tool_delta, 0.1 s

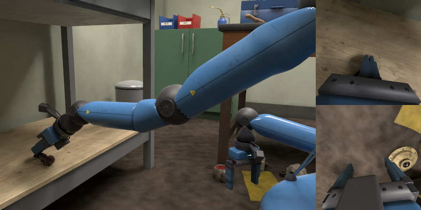R 292 433 851, 0 100 0, 93 0 36, 94. L -394 316 841, -75 62 23, 29 0 96, 3. Camera 590, 0 19 98, 100 -1 0

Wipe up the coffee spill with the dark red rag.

R500500500 L498510498499500501499
